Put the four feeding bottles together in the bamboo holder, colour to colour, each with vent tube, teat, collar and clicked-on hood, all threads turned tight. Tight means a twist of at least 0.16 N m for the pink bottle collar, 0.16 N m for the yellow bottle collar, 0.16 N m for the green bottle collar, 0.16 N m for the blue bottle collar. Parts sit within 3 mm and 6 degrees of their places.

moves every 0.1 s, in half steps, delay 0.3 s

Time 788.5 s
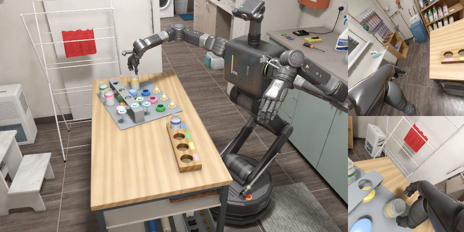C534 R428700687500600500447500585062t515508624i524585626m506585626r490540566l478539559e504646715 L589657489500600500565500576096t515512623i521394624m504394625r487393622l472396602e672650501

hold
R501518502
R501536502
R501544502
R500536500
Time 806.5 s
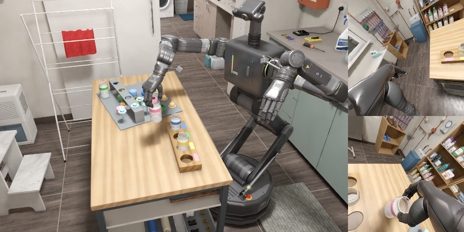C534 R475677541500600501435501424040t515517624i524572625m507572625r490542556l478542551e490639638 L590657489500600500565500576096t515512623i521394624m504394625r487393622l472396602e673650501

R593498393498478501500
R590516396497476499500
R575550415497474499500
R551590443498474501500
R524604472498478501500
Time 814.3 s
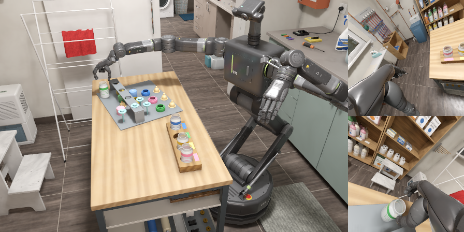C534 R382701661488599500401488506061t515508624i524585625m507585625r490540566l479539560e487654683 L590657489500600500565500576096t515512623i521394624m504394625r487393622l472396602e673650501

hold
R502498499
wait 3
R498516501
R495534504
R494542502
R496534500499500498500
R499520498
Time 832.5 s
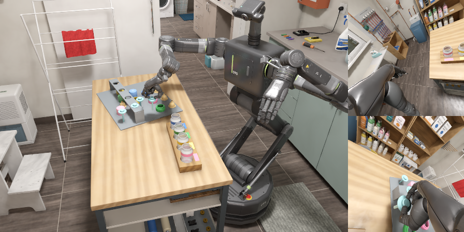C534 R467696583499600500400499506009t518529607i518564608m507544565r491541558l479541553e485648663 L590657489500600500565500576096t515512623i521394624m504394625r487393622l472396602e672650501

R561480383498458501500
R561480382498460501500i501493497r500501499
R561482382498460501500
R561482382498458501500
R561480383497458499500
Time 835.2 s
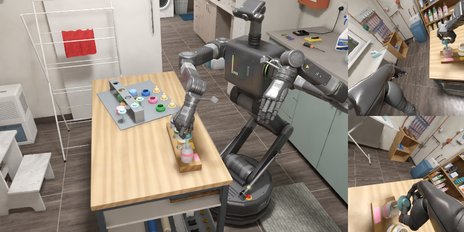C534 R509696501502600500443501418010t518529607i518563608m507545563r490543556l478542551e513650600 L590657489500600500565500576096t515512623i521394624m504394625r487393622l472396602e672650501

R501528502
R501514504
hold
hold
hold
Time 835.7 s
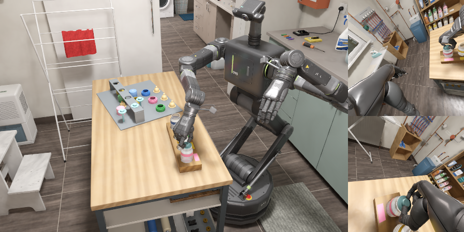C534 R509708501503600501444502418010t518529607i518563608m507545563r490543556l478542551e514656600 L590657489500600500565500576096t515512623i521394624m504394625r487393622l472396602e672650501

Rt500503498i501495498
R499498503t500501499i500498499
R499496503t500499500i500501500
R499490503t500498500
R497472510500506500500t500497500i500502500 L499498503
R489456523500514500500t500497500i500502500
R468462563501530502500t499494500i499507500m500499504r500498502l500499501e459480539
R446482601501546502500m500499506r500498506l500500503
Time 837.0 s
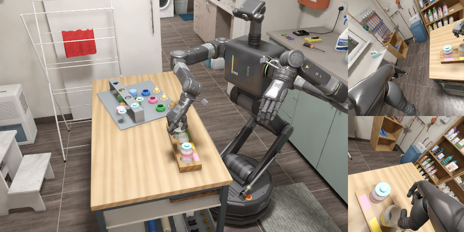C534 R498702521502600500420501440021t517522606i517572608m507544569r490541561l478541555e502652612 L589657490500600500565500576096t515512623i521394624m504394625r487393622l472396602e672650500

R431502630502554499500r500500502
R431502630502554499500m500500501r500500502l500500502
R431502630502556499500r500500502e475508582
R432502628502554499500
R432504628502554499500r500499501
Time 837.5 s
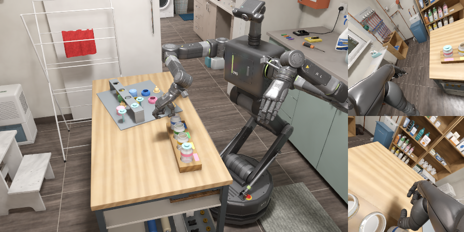C534 R483703549501600499403501477021t517522606i517572608m507544574r490541564l479539558e490651633 L590657489500600500565500576096t515512623i521394624m504394625r487393622l472396602e672650501

R433502629503554501500
R433502629503554501500
R433502629502554499500
R432502628502554499500e500492570
R432502628502554499500e504484567
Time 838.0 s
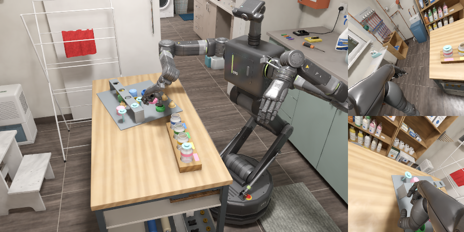C534 R464704583500600499404501528021t517522606i517572608m507544574r490540566l479539560e485652654 L590657489500600500565500576096t515512623i521394624m504394625r487393622l472396602e673650501

R436500620503550501500e505488560
R449502593502540499500
R465500566500528500500
R482498537500516500500
R492498520501508502500
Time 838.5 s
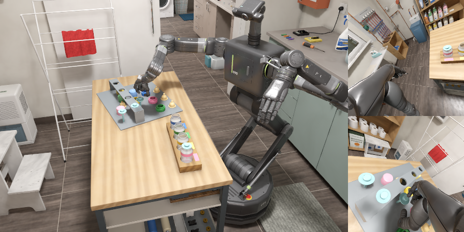C534 R448705614500600500426500567021t517522606i517572608m507544574r490540566l479539560e485650672 L590657490500600500565500576096t515512623i521394624m504394625r487393622l472396602e673650501

R496498508
hold
R500500500
hold
hold
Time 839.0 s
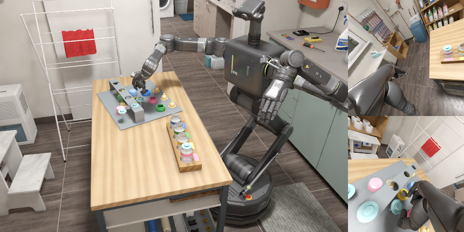C534 R444705621500600500433500575021t517522606i517572608m507544574r490540566l479539560e486651677 L590657489500600500565500576096t515512623i521394624m504394625r487393622l472396602e673650501

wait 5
R501518502t500501500i500499500
R501536502501502497500t500504499i501496499m500500498r500500499l500501499
R501546502t500501500i500499500m499500500r500501500l501500500
R501540502t500503499i500497499m500500499r500500499l500500499
R501534502t500500501i500501500m500500501r500500501l500500501
R501530504
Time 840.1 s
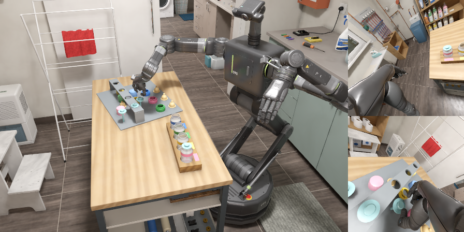C534 R444709621500600500434500575018t517523606i517570607m507544573r490540566l478539559e486652676 L590657490500600500565500576096t515512623i521394624m504394625r487393622l472396602e673650501

R501518502
R501508502
hold
hold
hold
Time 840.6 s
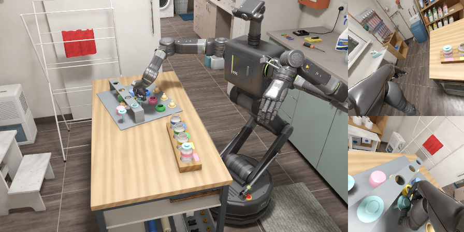C534 R444717621501600500434500575018t517524607i517570607m506544574r490540566l478539560e486656675 L589657489500600500565500576096t515512623i521394624m504394625r487393622l472396602e673650501

Rt500505500i500496501
hold
Ri500495500
Ri501495500
Ri501495500
Rt500498499i500499499
Rt500501498i500498498m500500499r500500498l501500498
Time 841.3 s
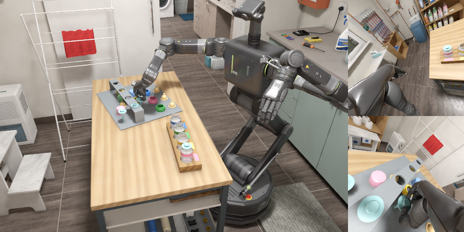C534 R444717621501600500434500575012t517528607i517566608m506544574r490540566l478539560e486656675 L589657489500600500565500576096t515512623i521394624m504394625r487393622l472396602e673650501

Rt501504497i501496497m500500497r500500497l501500497
R501484502500498500500t501505498i501496498
R501458502500494500500t501506498i501494498m500500497r500500497l501500497
R507430489500484500500m500500497r500500497
R519410470500472500500m500500497r500500497l500500498
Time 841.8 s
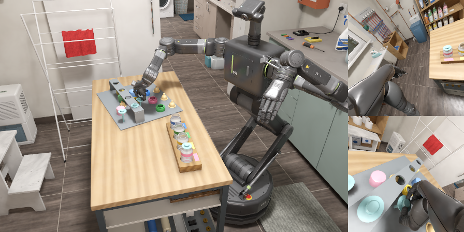C534 R444717621501600500434500575010t517528606i518564607m506544573r490540565l479539558e486656675 L589657489500600500565500576096t515512623i521394624m504394625r487393622l472396602e673650501

R536414442500464500500m500500497r500500497l500500498
R553438414500462500500i501493498m500500497r500500497l500500498e497460456
R565464395500462500500e497460439
R569476387500464500500m500500497r500501498l500501498e498468426
R570482389500466500500e501478416
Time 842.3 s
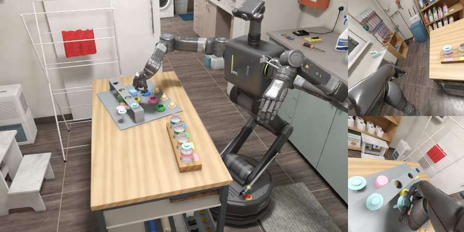C534 R446703617500600500424500565009t518529606i518564607m506544569r490540561l479539555e486649675 L589657490500600500565500576096t515512623i521394624m504394625r487393622l472396602e673650501

R570482389500466500500
R570482389499466498500i501493497m500501498r499501499l500501499
R570480389499466498500
R570480389497466499500
R569480387498464501500r500501499l500501499
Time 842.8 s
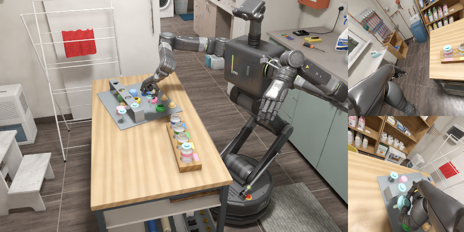C534 R463695590500600501408499539009t518529606i518564608m506544565r491541558l479540552e486642657 L590657489500600500565500576096t515512623i521394624m504394625r487393622l472396602e673650501

R570480389498464501500
R570482389500466500500
R570482389500466500500
R570480389498466501500
R568482391497466499500
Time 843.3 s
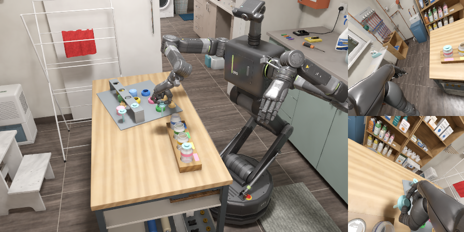C534 R480690562500600501400500510010t518529606i518564608m506545563r490542557l478542551e491639635 L590657489500600500565500576096t515512623i521394624m504394625r487393622l472396602e672650501

R567488394497464499500
R556498411498468501500e545518438
R538512441498476501500
R519518472498484501500
R507514489498490501500
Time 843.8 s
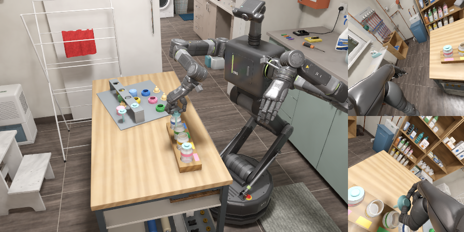C534 R498686533501600502402501480010t518529606i518564608m506545563r490542556l478542551e503637613 L590657489500600500565500576096t515512623i521394624m504394625r487393622l472396602e672650501

R505506496
hold
hold
hold
hold
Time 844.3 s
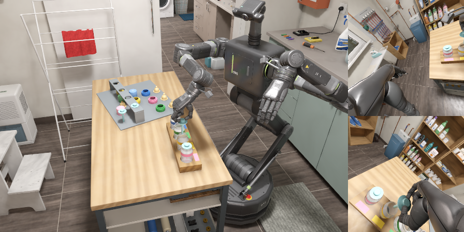C534 R505689522500600501407500464010t518529606i518564608m506545563r490542556l478542551e507641608 L589657489500600500565500576096t515512623i521394624m504394625r487393622l472396602e672650501

Rt499504498r500501499
hold
hold
hold
hold
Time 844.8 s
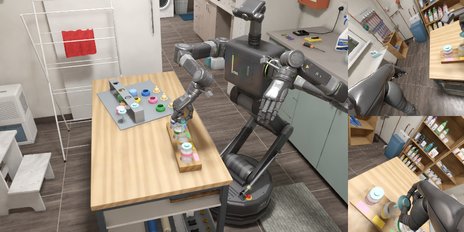C534 R505689521500600501407500464010t518529606i518564608m506545563r490542556l478542551e507641607 L590657489500600500565500576096t515512623i521394624m504394625r487393622l472396602e672650501

R500498504
hold
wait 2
R501518504499500498500
R501540504500500496500
R501558504500500496500
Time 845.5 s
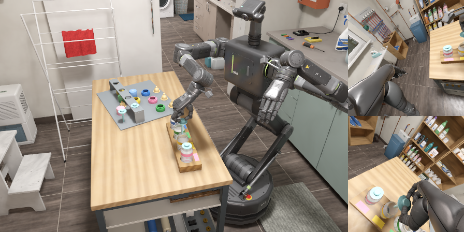C534 R505689522500600501407500464010t517529606i518564608m506545563r490543555l478542551e507641608 L590657489500600500565500576096t515512623i521394624m504394625r487393622l472396602e672650501

R500560504499500496500
R501558504e496546500
R501552504e497554499
R501540504e501542497
R499528503e503524497
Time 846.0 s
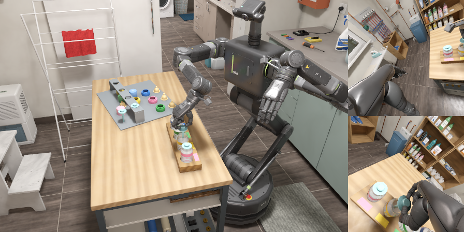C534 R505701522503600501407503464010t517529606i518564608m506545563r490543555l478542551e506646608 L590657489500600500565500576096t515512623i521394624m504394625r487393622l472396602e672650501

R501514502
hold
hold
hold
Rt500503499i501494497
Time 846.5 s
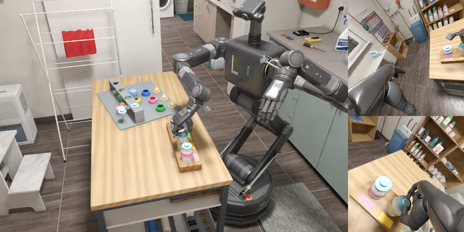C534 R505709522503600501407503464010t517529606i518564608m506545563r490543555l478542551e506655608 L589657489500600500565500576096t515512623i521394624m504394625r487393622l472396602e672650501

R499496503t500501500i500498499 L500496504
Rt500499500i500501500
R499492503t500499500
R495474508500504500500t500498500i500502500 L501496502
R481456518500508500500t500497500i500502500
R448462545500516500500t499494500i499506500m500499502r500499502l500499501
R416482572500524500500i499506500m500499506r500498504l500498504
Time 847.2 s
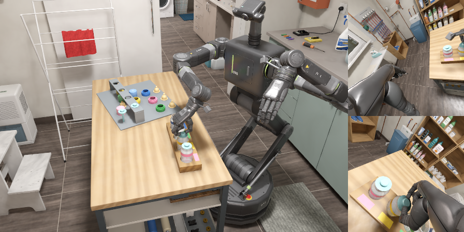C534 R505709522503600501407503464011t517529607i517565608m506545563r490543555l478542551e506654608 L589657489500600500565500576096t515512623i521394624m504394625r487393622l472396602e672650501

R394496588501528502500r500498507l501497504
R388500590501530502500m500500506l501499505
R390502590501530502500m500500506
R392502589500530500500r500500502l500500503
R390502590500528500500r500500502
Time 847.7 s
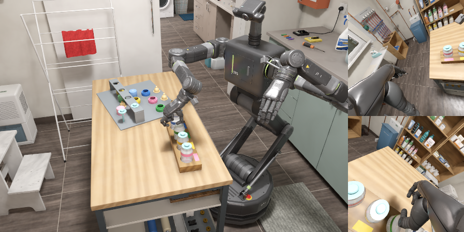C534 R491702534502600500402502478020t516522607i517571608m506544568r490541560l478540554e498651618 L590657489500600500565500576096t515512623i521394624m504394625r487393622l472396602e672650501

R390502590501528502500m500500501r500500502l500500502e475508565
R391502592501528502500r500500502
R391502592501530502500
R392500589501530502500
R392500589501530502500
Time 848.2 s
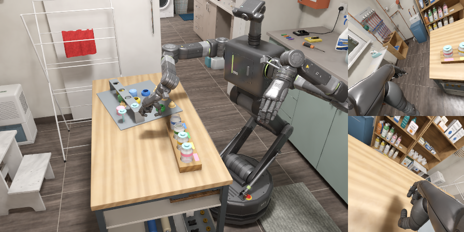C534 R463703555502600500400502503021t516522607i517572608m506544574r490541564l478539558e490651634 L590657489500600500565500576096t515512623i521394624m504394625r487393622l472396602e672650501

R394502588501528502500
R397502585501526502500l500499501
R421502568501520502500
R445500548499516503500
R471498526
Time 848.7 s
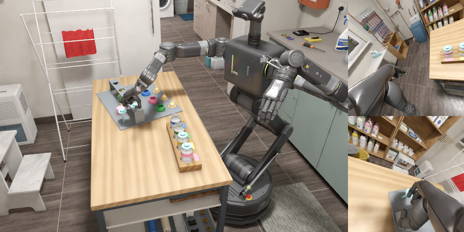C534 R438704575501600500403501526020t516522607i517572608m506544574r490540566l478540559e487652645 L590657489500600500565500576096t515512623i521394624m504394625r487393622l472396602e672650501

R486498514500504500500
R494498507500502500500 L501498504
hold
hold
hold
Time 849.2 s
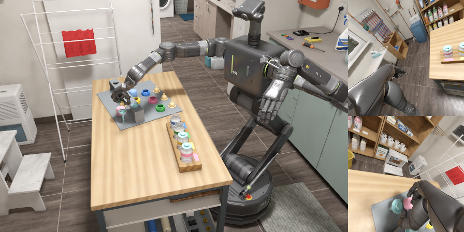C534 R423705588500600500408500539020t516522607i517572608m506544574r490540566l478539560e486653647 L589657489500600500565500576096t515512623i521394624m504394625r487393622l472396602e672650501

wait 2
R501516504i500499499
R502534506t501503499i501497499l501500499
R502544506t500502500i500498500l501500500
R501538504t500502499i500498499l501500499
R501534502t501500500i500501500l500501500
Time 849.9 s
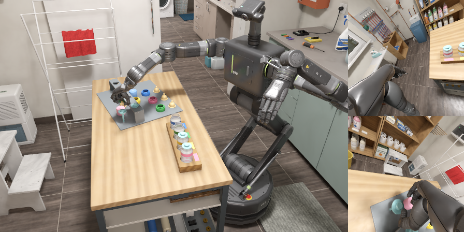C534 R422706588500600500408500540020t516522607i517572608m506544574r490540566l478539560e486653646 L590657489500600500565500576096t515512623i521394624m504394625r487393622l472396602e673650501

R501528502t501500500
R501516502t500499500
hold
Rl500499500
Ri500499500
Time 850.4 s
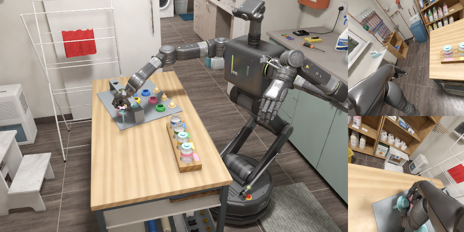C534 R422716588500600500408500540018t517524606i517570607m506544574r490540566l479539559e487658646 L589657489500600500565500576096t515512623i521394624m504394625r487393622l472396602e673650501

hold
Rt500505500i500495500
hold
Ri501495500
Ri501495500
Rt501501500i501495500
Rt500498500i500499500
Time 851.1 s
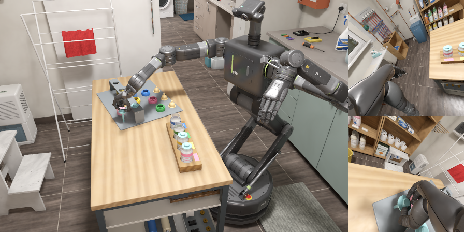C534 R423717588500600500408500540012t517527606i517566607m506544574r490540566l479539559e487658646 L589657489500600500565500576096t515512623i521394624m504394625r487393622l472396602e673650501

Rt500501499i500499499m500500499r500500499l500501499
Rt500504498i500497498m500500497r500500497l501500497
R503486501500496500500t500505498l501501497
R506464500500492500500t501506498i501494498m500500497r500500497
R529448487500482500500m500500497r500500497l501500498
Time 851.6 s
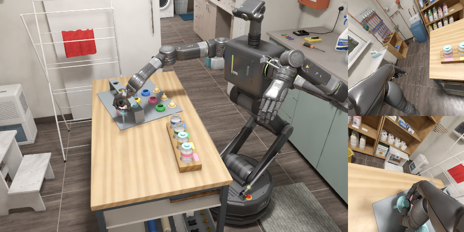C534 R423716588500600500408500540011t517527606i518563608m506544574r490540566l478539559e487658646 L590657489500600500565500576096t515512623i521394624m504394625r487393622l472396602e673650501

R564448466500470500500i501493497m500500497l500500498
R594454448500460500500t500505498m500500497r500500497l500500498
R607458439500456500500m500500497r500500497l500500498
R611462437500456500500
R609462438499456498500m500500497r500501498l500501498
